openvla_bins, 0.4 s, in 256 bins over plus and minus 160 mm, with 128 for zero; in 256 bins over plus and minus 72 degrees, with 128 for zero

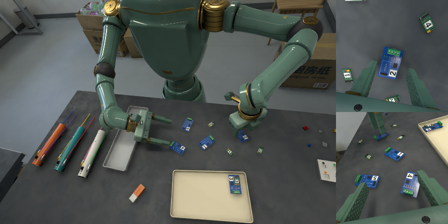R -2 77 686, 95 25 20, -11 83 -55, 82. L 281 70 673, 18 56 81, 91 -41 8, 50. Camera 664, -17 -57 -80

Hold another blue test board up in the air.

128 128 128 128 128 128 190 129 134 136 128 128 129 115
